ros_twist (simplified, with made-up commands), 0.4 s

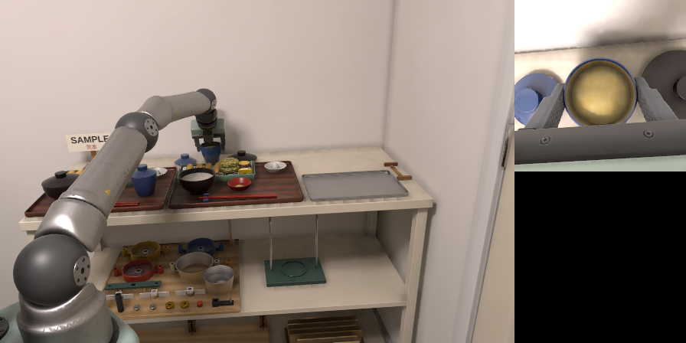R 749 433 875, 36 38 -85, 73 -69 0, 76. Base. Camera -138 -672 1333, 66 65 -37, 69 -72 -4

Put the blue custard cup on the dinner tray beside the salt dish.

twist: {linear: {x: 0.000, y: 0.000, z: 0.049}, angular: {x: 0.00, y: 0.00, z: 0.00}}
gripper: {position: 0.071}
cmd_vel: {linear: {x: 0.000, y: 0.000}, angular: {z: 0.000}}
